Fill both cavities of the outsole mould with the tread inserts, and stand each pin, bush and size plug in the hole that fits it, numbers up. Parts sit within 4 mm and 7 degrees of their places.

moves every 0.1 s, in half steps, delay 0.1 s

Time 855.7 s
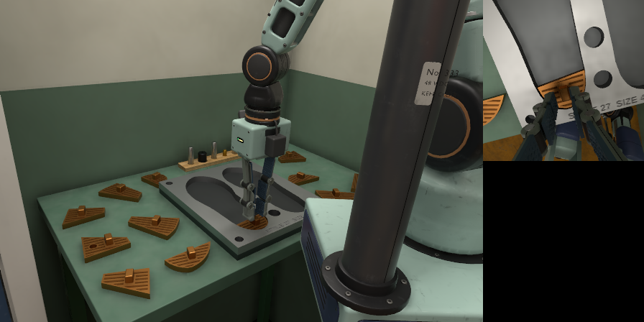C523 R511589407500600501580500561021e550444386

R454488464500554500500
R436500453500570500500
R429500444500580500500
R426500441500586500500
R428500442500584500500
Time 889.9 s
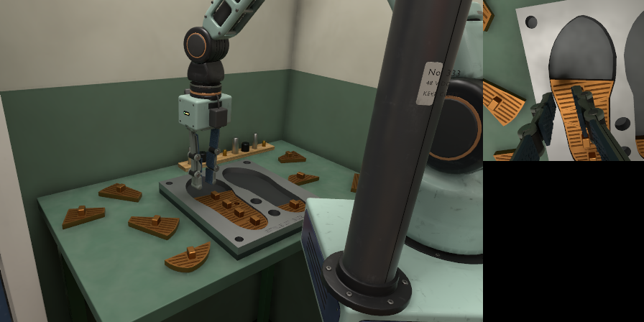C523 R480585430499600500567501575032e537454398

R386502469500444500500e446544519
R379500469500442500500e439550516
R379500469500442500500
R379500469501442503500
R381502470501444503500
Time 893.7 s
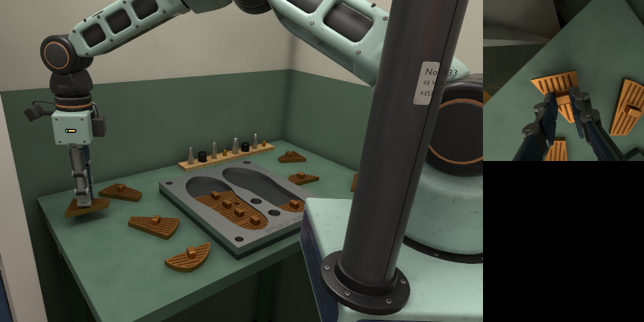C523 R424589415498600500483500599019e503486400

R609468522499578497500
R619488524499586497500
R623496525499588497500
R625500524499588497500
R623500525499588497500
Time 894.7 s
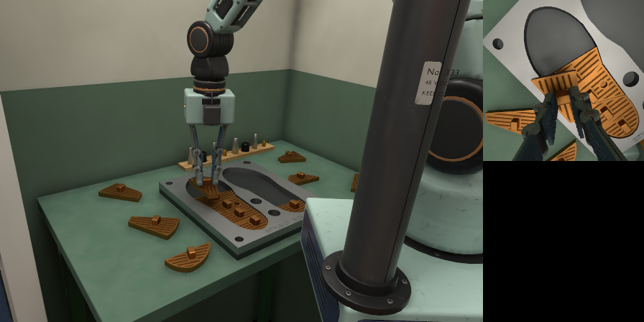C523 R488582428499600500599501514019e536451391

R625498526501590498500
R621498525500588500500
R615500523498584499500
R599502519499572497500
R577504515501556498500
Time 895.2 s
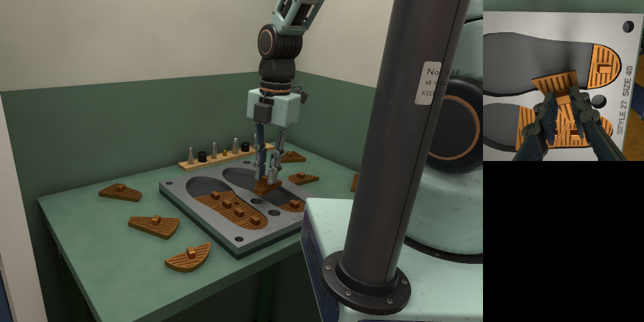C523 R520582435499600500578501437019e548445387

R544516507501532498500
R519524505501512498500
R504524501
R500518500
R498508499500500500500
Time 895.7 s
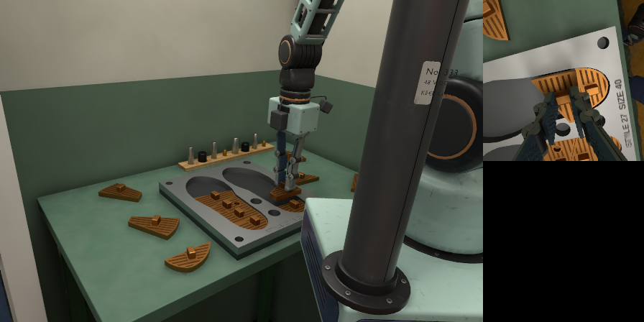C523 R529587437500600501563501422019e549445389

hold
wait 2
R500500500
R500502500
R501506498
R501508498
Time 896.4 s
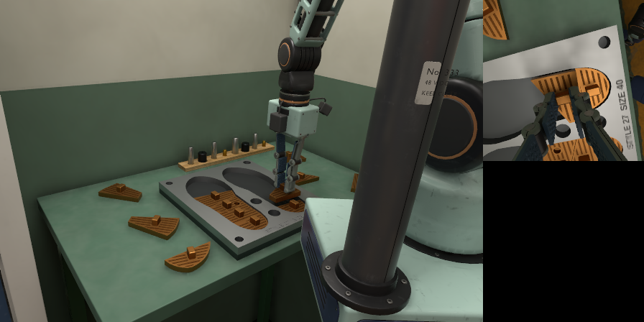C523 R529588437500600501563501422019e548446390

R500510500
R498510499
R498510499
R500510500
R503510499
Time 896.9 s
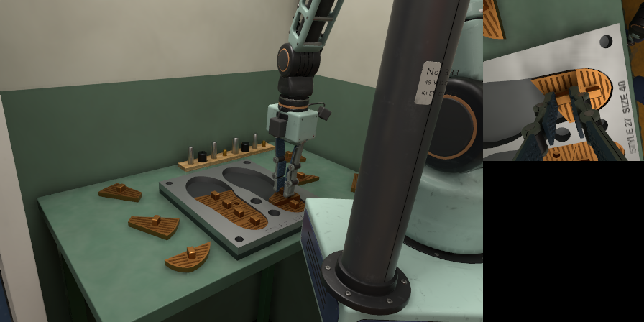C523 R528591436500600501563501422019e547447392

R503510499
R501508498
R500506500
hold
hold
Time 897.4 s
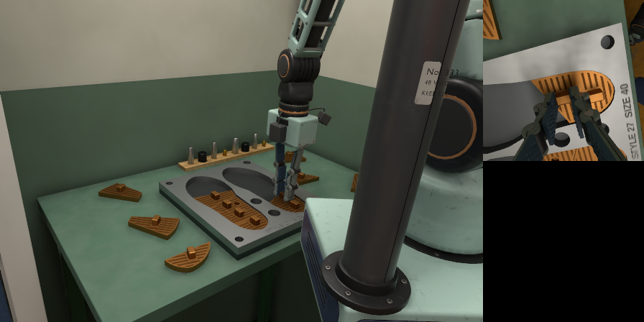C523 R529593436500600501563501422019e546448394

R500500500500500500510
R500500500500500500508
hold
hold
hold
R500492500
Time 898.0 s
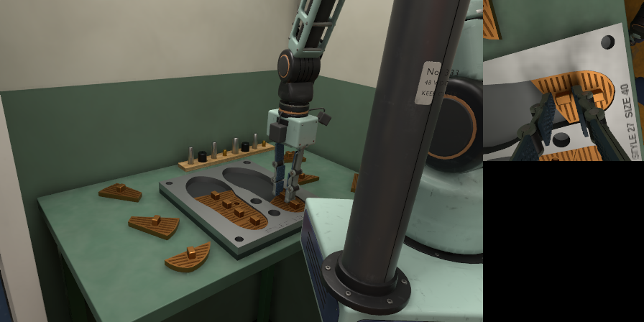C523 R529593436500600501563501422028e546448394

R500478500500502500500
R501466509500506500500
R503460520500514500500
R508472550500534500500
R512488579500554500500e497518533
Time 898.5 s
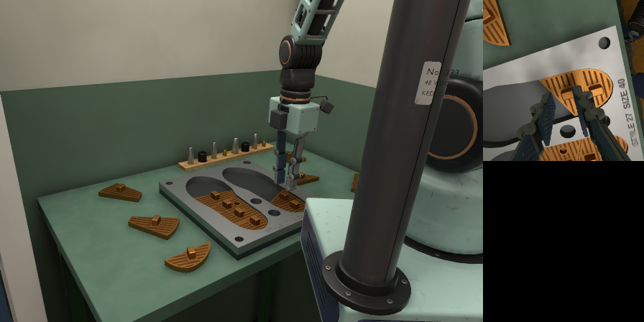C523 R529586439500600501556501417028e548446390

R516500604500572500500
R520502620500582500500
R519500624500586500500
R521500625502586501500
R519500628502588501500
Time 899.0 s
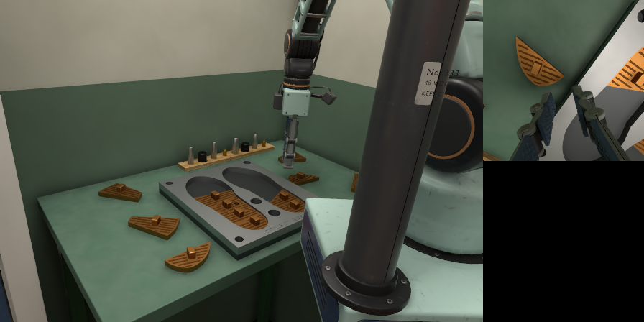C523 R534585469500600500488500401028e544455403

R520502626503586499500
R521502625503586499500
R520500622502586501500
R517500606504572501500
R513504581504554499500
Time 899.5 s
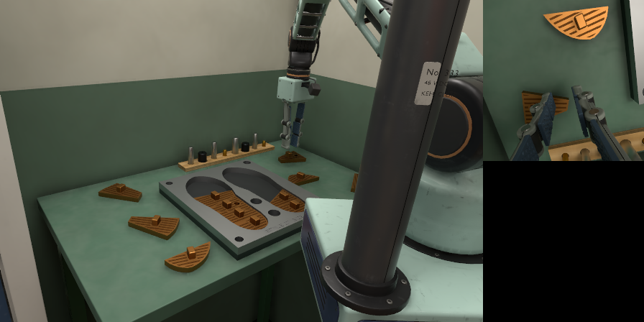C523 R539585502500600499420499440028e539475422

R508514548504534499500
R503524522502516501500
R502524507
R499518502
R500510500
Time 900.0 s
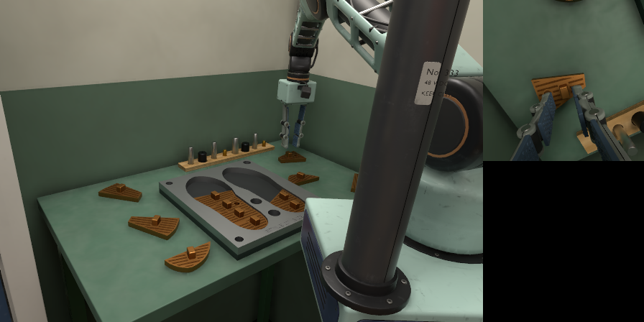C523 R541590511500600500409500458028e540488429

hold
R500500500
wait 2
R500506500
R499514502
R497522501
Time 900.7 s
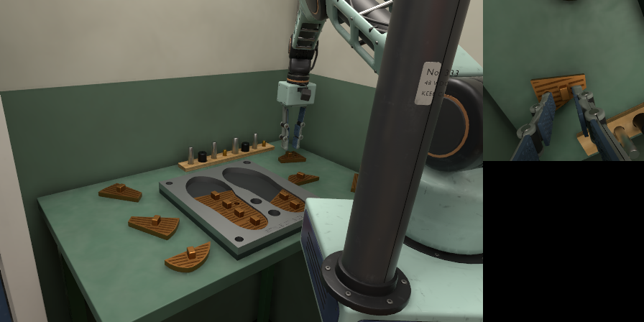C523 R540591511500600501409500458028e540488430

R497524501
R500522500
R500516500500500500472
R500508500
R500504500
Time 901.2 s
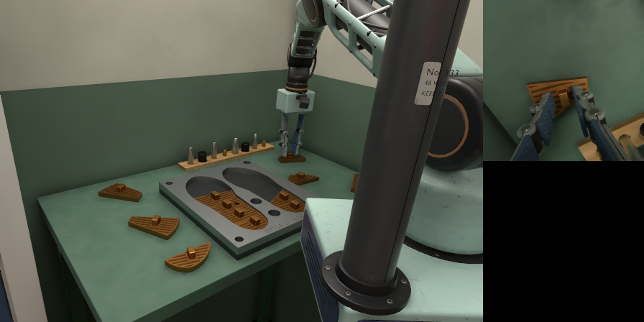C523 R540597512500600500409500458027e540491431

R500502500
hold
hold
R500488500500498500500
R499474496500494500500
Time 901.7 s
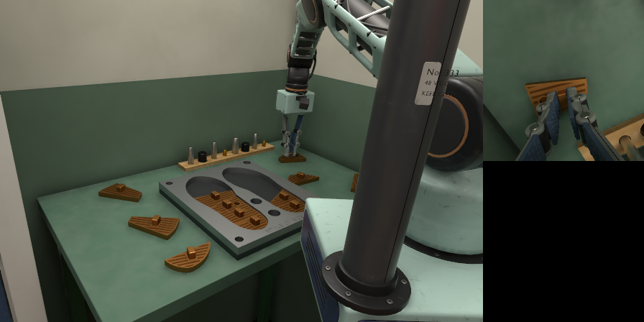C523 R540597512500600500410500457012e540491431

R495454485500480500500
R491446473500462500500
R489460460500440500500
R487484447500424500500
R483496443498418499500
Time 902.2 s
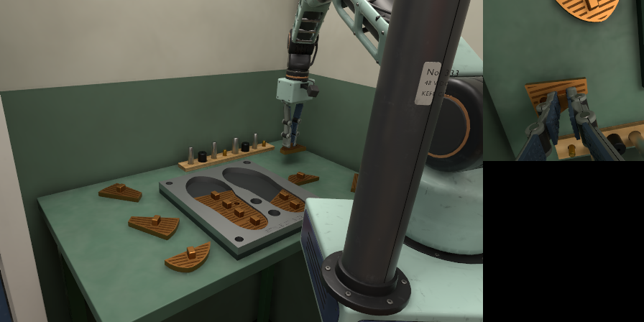C523 R538587505499600501430500429012e540481426

R481498440498414499500
R483498441498414499500
R484500439500414500500
R484498439500412500500
R484498439498414499500
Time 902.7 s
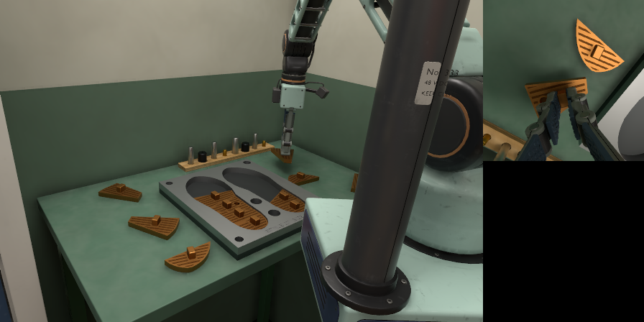C523 R534587488500600501503501400012e543468417

R484498439498412499500
R484500439498412499500
R484500439498412499500
R483500441498414499500
R483498441497412501500
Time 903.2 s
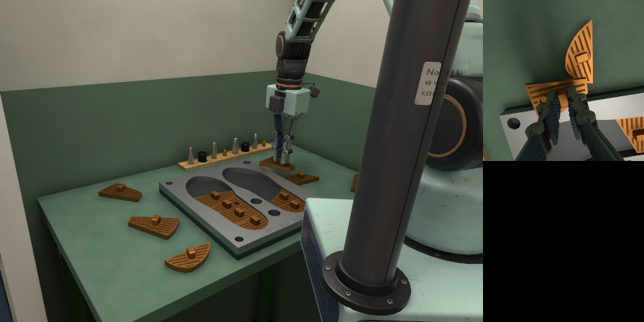C523 R529587472500600501576501434012e548459410

R483498441499414502500
R484500439500414500500
R484500439498414499500
R483498441498412499500e524484485
R484498443498416499500
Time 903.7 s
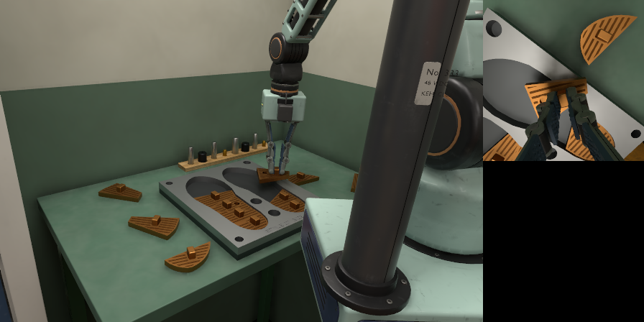C523 R525587455500600501599500511012e553452403

R485498448498426499500
R488500457500440500500
R492502474499460502500
R497504486497480501500
R499504496
